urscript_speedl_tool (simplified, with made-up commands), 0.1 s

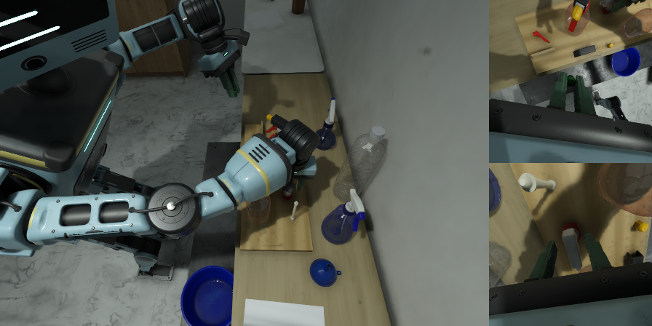R 101 651 382, -1 100 0, -100 -1 5, 44. L -53 464 591, 29 94 -19, -53 -1 -85, 13. Base. Camera 720, -4 81 58, 100 5 0

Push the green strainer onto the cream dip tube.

right: speedl(in_tool([0.001, 0.000, 0.053, 0.00, 0.00, 0.00]), a=5)
right: rq_move(152)
left: speedl(in_tool([0.000, 0.000, 0.000, 0.00, 0.00, 0.00]), a=5)
left: rq_move(255)
set_base([0.000, 0.000, 0.00])
